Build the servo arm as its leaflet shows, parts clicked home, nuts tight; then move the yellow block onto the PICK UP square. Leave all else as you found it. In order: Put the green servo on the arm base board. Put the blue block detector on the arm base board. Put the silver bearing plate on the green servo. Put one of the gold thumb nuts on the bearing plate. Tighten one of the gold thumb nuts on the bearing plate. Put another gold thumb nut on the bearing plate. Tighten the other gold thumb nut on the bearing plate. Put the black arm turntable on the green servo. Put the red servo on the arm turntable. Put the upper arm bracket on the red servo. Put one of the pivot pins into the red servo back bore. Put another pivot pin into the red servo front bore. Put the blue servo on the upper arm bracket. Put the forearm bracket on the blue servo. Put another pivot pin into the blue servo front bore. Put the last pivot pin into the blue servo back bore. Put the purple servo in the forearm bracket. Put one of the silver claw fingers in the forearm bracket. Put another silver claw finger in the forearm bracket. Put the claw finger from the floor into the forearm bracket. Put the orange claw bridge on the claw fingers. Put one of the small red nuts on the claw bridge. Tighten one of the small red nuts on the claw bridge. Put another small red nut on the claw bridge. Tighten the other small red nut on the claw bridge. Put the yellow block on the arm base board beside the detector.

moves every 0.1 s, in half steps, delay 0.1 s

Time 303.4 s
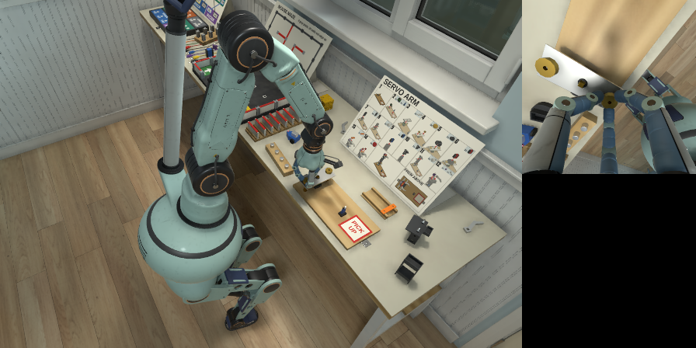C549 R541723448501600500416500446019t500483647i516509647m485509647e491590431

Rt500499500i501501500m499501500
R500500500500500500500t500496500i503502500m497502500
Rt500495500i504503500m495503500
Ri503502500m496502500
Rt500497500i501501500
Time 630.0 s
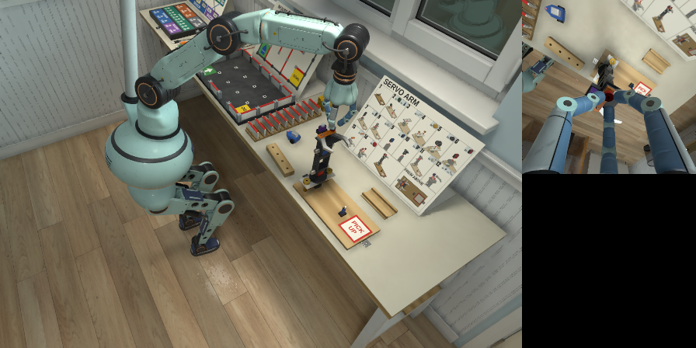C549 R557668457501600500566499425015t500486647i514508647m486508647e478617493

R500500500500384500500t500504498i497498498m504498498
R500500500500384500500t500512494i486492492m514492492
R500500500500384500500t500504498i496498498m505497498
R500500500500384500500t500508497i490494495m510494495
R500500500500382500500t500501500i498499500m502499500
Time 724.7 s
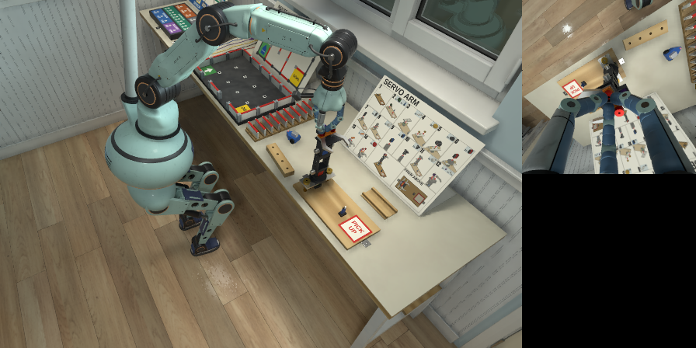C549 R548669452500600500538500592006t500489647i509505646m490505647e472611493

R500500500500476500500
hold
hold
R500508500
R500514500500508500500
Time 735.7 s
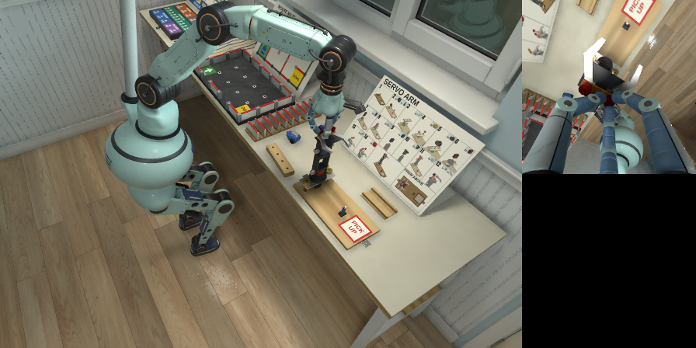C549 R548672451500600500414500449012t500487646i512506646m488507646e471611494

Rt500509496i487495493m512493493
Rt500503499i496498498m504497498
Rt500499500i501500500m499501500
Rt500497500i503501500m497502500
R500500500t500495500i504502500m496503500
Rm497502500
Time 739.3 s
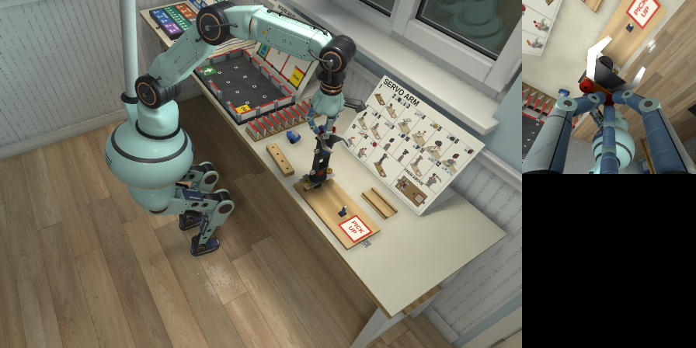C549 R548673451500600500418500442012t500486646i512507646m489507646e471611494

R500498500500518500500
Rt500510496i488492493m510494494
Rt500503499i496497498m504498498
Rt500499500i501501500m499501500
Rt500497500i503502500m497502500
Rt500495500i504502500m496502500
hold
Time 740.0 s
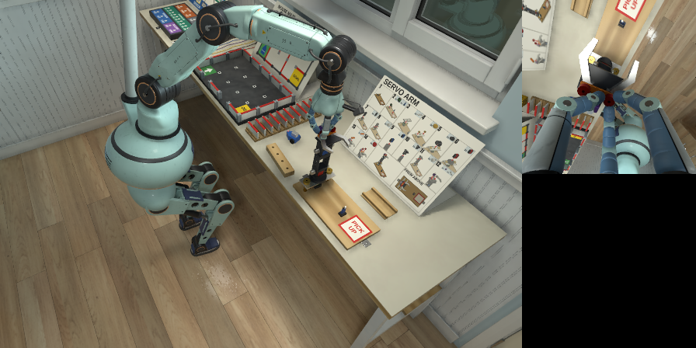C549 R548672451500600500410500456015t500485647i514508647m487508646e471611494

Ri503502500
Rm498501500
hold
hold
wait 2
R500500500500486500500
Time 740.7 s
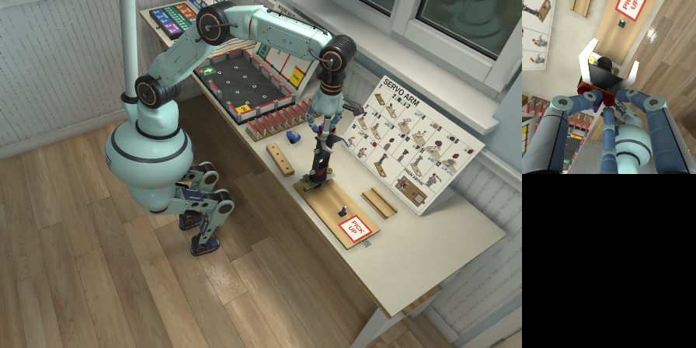C549 R548672451500600500410500456024t500480647i518510647m483510646e471611494

R500500500500470500500
R500500500500458500500
R500500500500450500500
R500500500500456500500
R500500500500468500500
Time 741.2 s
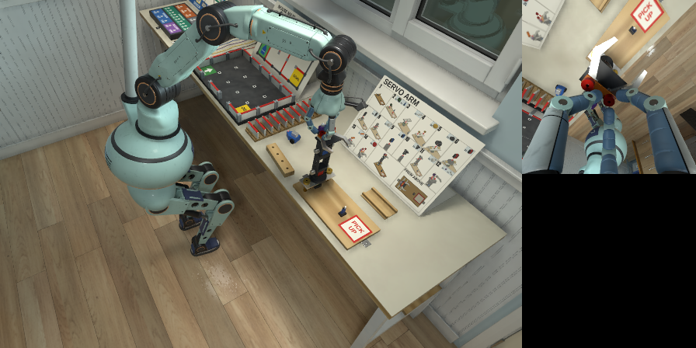C549 R548672451500600500427500432024t500480647i518510647m483510646e471611494

R500500500500482500500
Rt500505500i495497500m503498501
hold
Rt500505500m504498501
Rt500506500i495497500m505497500
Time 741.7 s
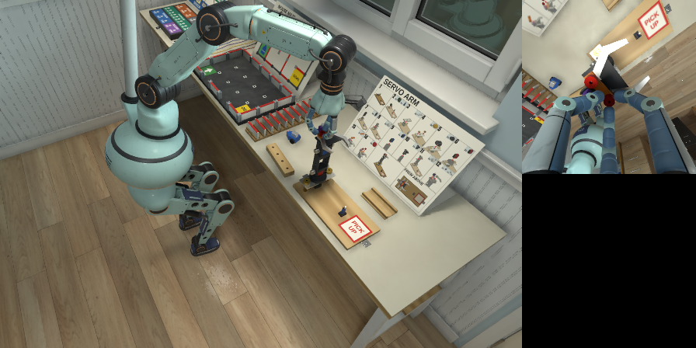C549 R548672451500600500439500421018t500484647i515508647m485509647e471611494

Rt500501500i499500500m505497500
Rt500502499i497499499m502499499
Rt500508496i489494494m510494494
Rt500515492i481489488m517490488
R500502500500502500500i483490489m516491490
R500500500500514500500t500513493
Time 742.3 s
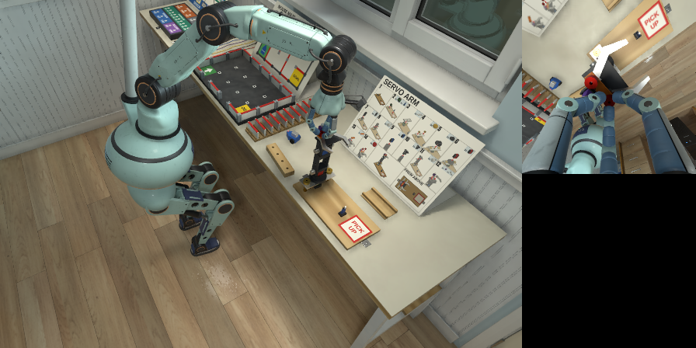C549 R548672451500600500439500421012t500486647i513507647m488507646e471611494

R500498500500530500500
R500500500500544500500
R498500501500550500500i483493491
R498498501500544500500
R500500500500532500500t500514493i481492489m517488489
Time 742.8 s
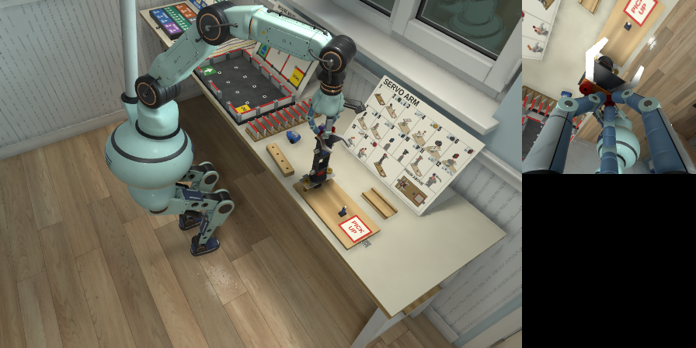C549 R548672452500600500416500446012t500487646i513506646m488508646e471611494

R500500500500516500500t500514492i480492488m517488488
Rt500511495i485493492m514491492
Rt500504499i495498498m505497498
R500498500500500500500t500499500i501500500m499501500
Rt500497500i503502500m497502500
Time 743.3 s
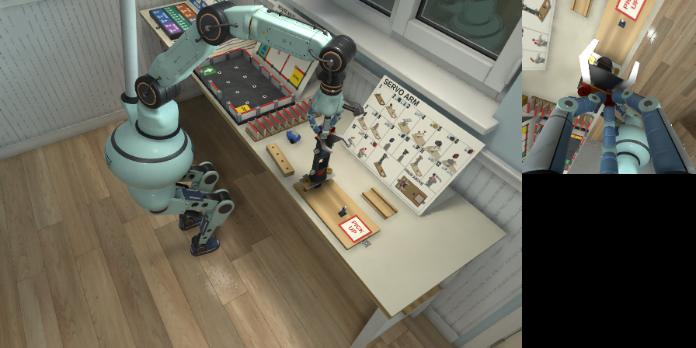C549 R548672452500600500410500456013t500486647i513506647m488508647e471611494

Rt500495499i504502499m496503499
Rt500494499i504503499m495503499
Rt500496500i503503500m496502500
hold
Ri500501501m499500501
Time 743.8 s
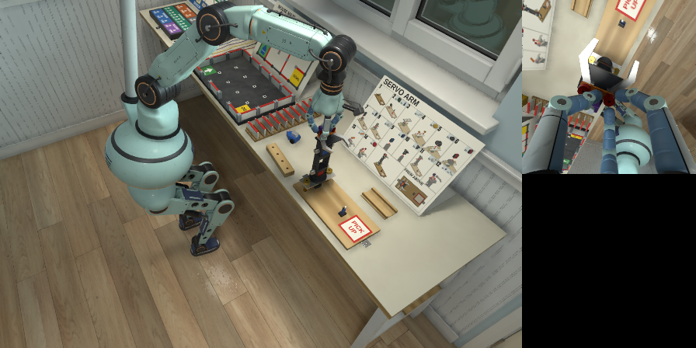C549 R548672452500600500410500456025t500479646i518510646m482511646e471611494

hold
Rm500499500
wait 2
R500502500500486500500
R500500500500470500500
R500500500500458500500
R500500500500450500500
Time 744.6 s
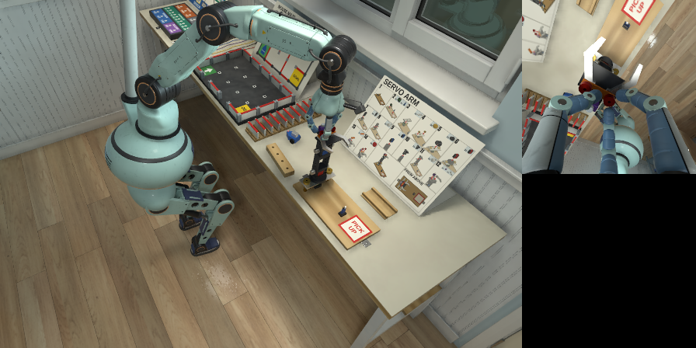C549 R548672452500600500418500443025t500479647i518510647m482510647e471611494

R500500500500456500500
R500500500500468500500
R500500500500482500500
Rt500505500i495497500m504498500
hold
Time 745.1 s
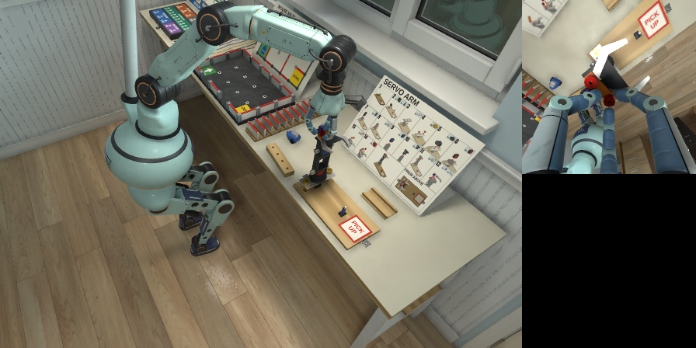C549 R548672452500600500439500421025t500479647i518510647m482510647e472611494

Rt500505500i495497500m504498500
Rt500505500i494497500m505497500
Rt500505500i498499499
Rt500501500i498499499m501500500
Rt500507496i489494493m509495494
Rt500513492i481489488m517490489
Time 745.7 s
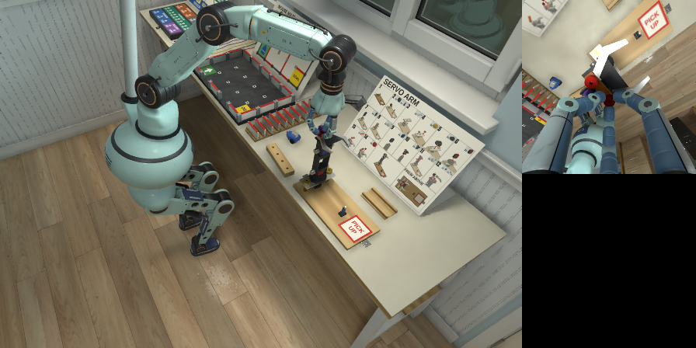C549 R548672452500600500439500421015t500486648i514508648m487508648e472611494

R500500500500502500500
R500500500500514500500i483490490m515491491
R500500500500530500500t500512494
R500498500500542500500
R500498500500550500500i483489490
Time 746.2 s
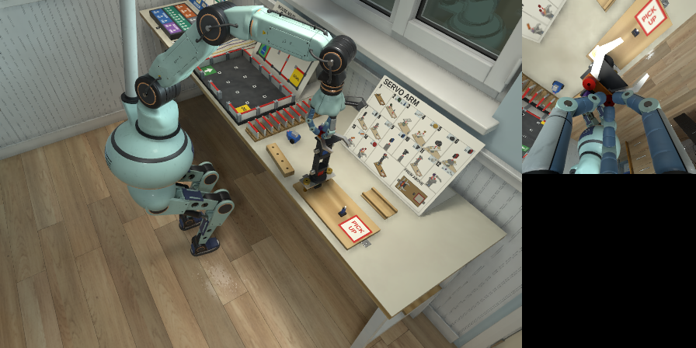C549 R548673452500600500433500426012t500487646i512507646m488507646e472611494

R498500501500544500500
R498500501500532500500
R500498500500518500500
Rt500509496i487492493m511493494
Rt500503499i495497498m504498498
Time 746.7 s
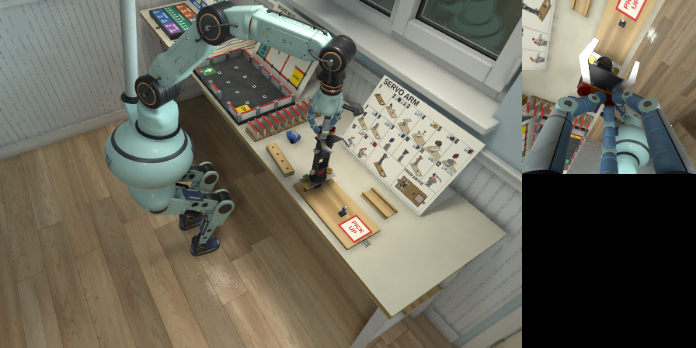C549 R548673452500600500411500455012t500486646i512507647m488507646e471611494

Rt500499500i501501500m499501500
Rt500497500i503502500m497502500
Rt500495500i504503500m496502500
hold
Ri503502500
hold
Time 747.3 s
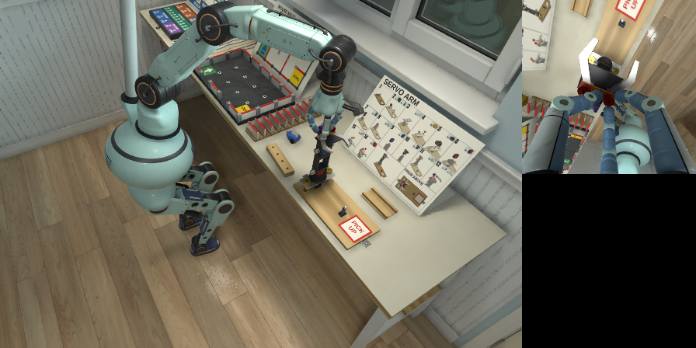C549 R548672452500600500410500456023t500481647i517510647m484510646e471611494

Rm499500500
Rt500499500
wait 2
R500500500500486500500
R500500500500470500500
R500500500500456500500
R500500500500450500500
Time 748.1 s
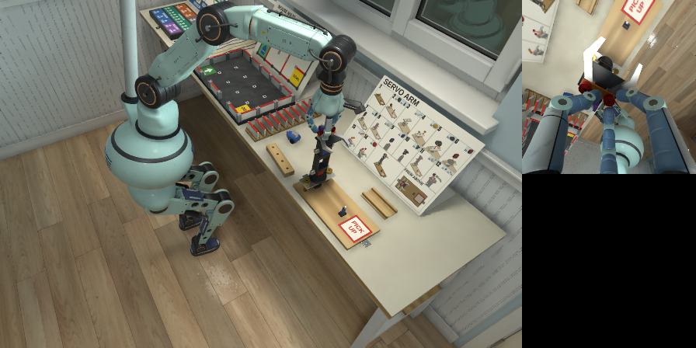C549 R548672452500600500418500443025t500479647i518510647m483510646e471611494

R500500500499456498500
R500500500499468498500
R500500500500482500500
Rt500506500i495497500m504498501
Rm504498501
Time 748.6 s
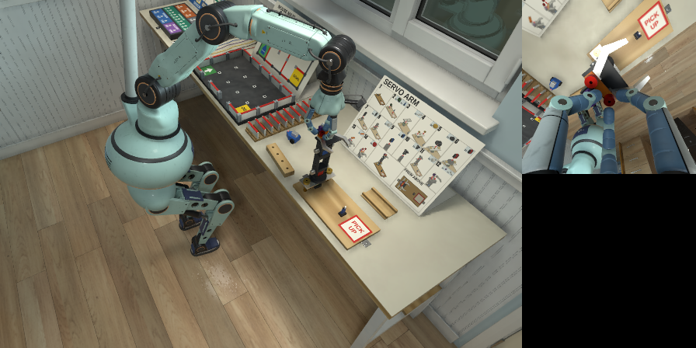C549 R548672452500600500439500421025t500480647i518510647m483510646e471611494

Ri495497500m504498500
Rt500506499i494497499m506497499
Rt500503499i496497498m504497498
Rt500508496i490494494m510494494
Rt500512494i484490490m515491491
Rt500513493i483490489m516491490
R500500500500502500500
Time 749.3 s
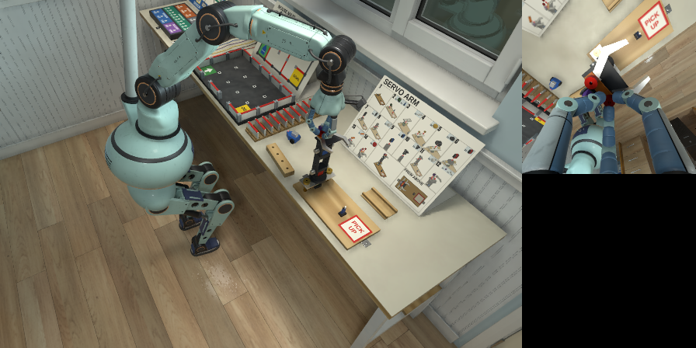C549 R548673452500600500439500421012t500486647i513507647m488507646e471611494

R500498500500514500500i484491490
R500498500500530500500
R498498501500542500500i484492491
R498498501500550500500
R500498500500544500500
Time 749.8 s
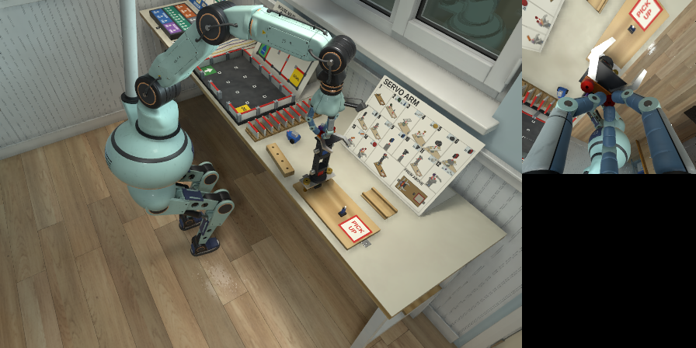C549 R548673452500600500424500435012t500487646i513506646m488508646e471611494

R500498500500534500500
R500498500500518500500i483494491m515489491
Rt500509495i487495493m511492493
Rt500503499i495498498m504497498
Rt500499500i501500500m499501500
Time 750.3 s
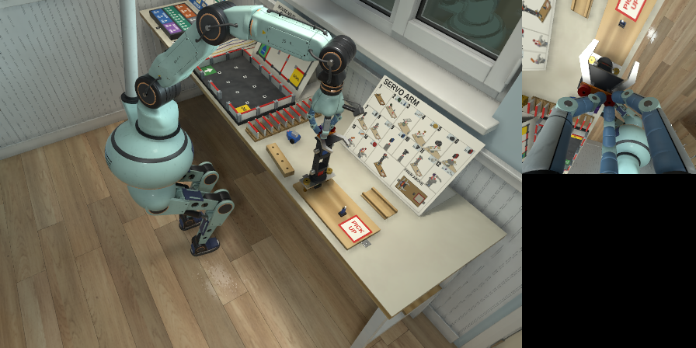C549 R548672452500600500410500456013t500486646i513506647m488508647e471611494

Rt500497500i503501500m497502500
Rt500495500i504502500m496503500
Rt500495500i504503500m495502500
Ri503503500m497501500
Ri501502500
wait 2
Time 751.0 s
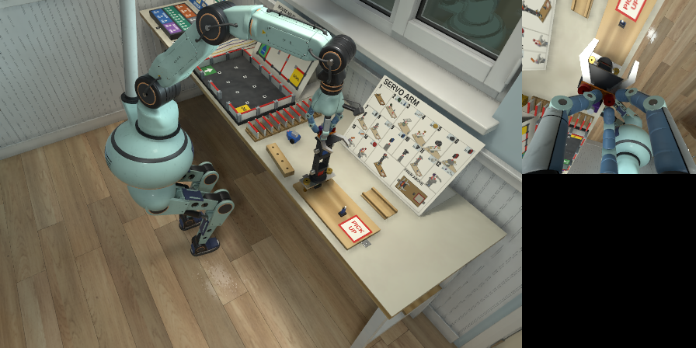C549 R548672452500600500410500456024t500480647i518509647m483510647e471611494

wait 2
R500500500500486500500
R500500500500470500500
R500500500500458500500
R500502500500450500500
R500500500500456500500
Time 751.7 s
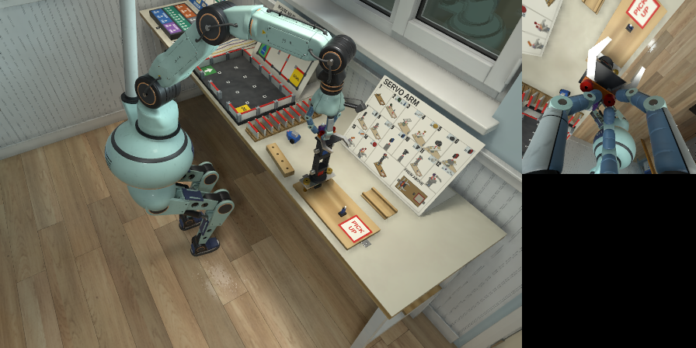C549 R548672452500600500424500435025t500480647i518510647m483510647e471611494

R500500500500468500500
R500500500500482500500
Rt500505500i495498500m504497500
hold
Rt500505500i495498500
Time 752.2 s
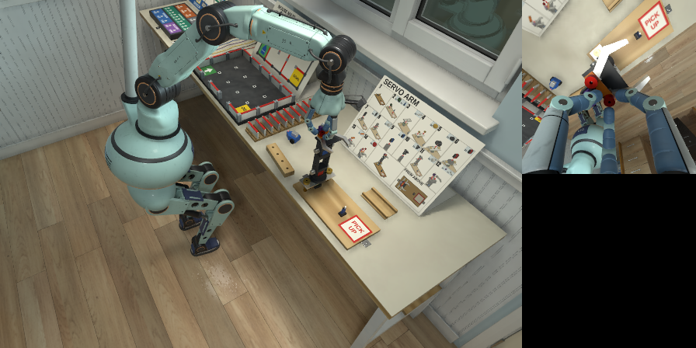C549 R548672452500600500439500421023t500480647i517510647m483510647e471611494

Rt500505500i495497500m505498500
Rt500505500i497498500m505498500
Rt500503499i495497498m504498498
Rt500509494i486492491m513492492
Rt500516490i478487484m520488485
R500500500500502500500t500518489i477487483m522487484
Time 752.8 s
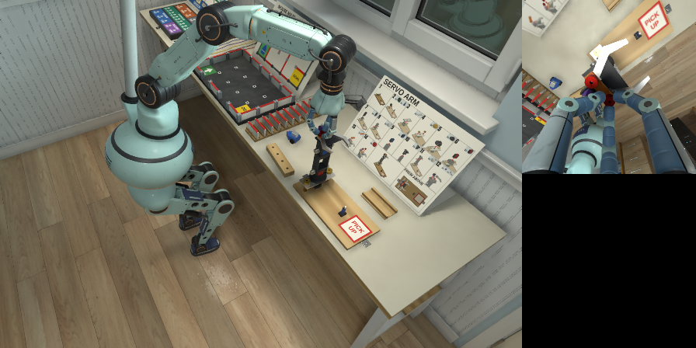C549 R548672452500600500439500421013t500486647i513508647m487507647e471611494

R500500500500514500500i478487485
R500498500500530500500t500517491m521490486
R500498500500542500500
R498498501500550500500
R498498501500544500500
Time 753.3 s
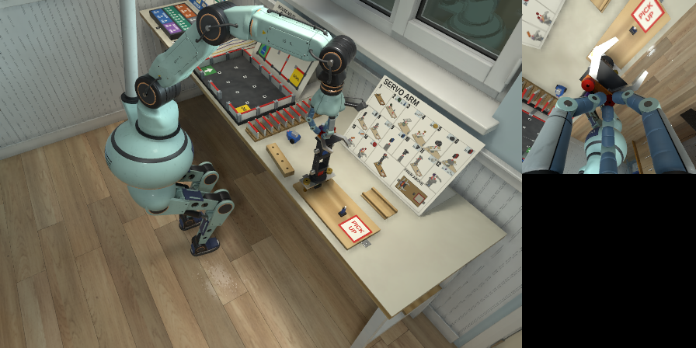C549 R548673452500600500427500431011t500487646i512507646m488505645e471611494

R500498500500532500500
R500498500500518500500
Rt500512493i482490489m516493490
Rt500504498i494497497m506497497
Rt500499500i501501500m499500500
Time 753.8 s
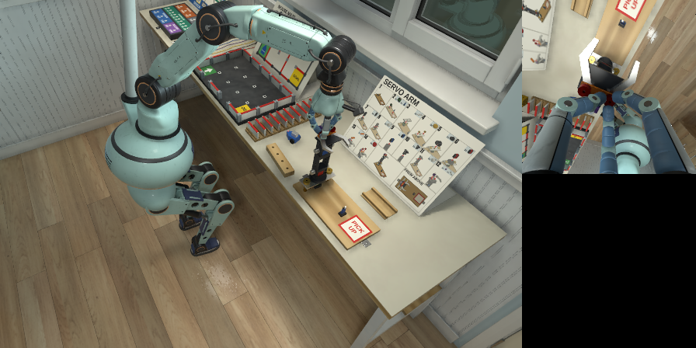C549 R548673452500600500410500456012t500486646i514507647m488506646e471611494

Rt500497500i502502500m497501500
Rt500496500i503502500m496502500
hold
Ri503502500
Rt500498500m498502500
Ri501501500m498502501
hold
Rt500499501
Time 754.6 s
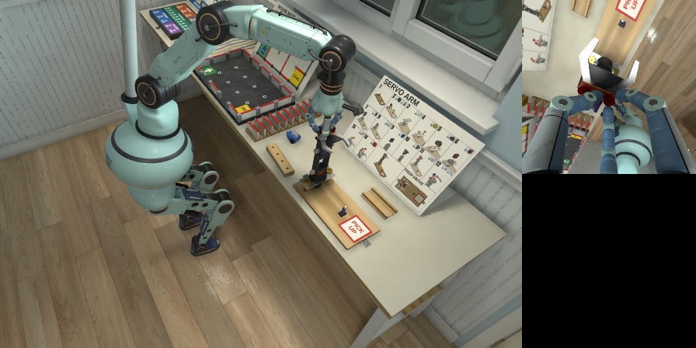C549 R548672452500600500410500456024t500481646i518510647m483509646e471611494

hold
Rm500501500
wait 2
R500482500
R500468500500492500500
R500478500500454500500
R499496498500414500500t500506500i495497500m504497500
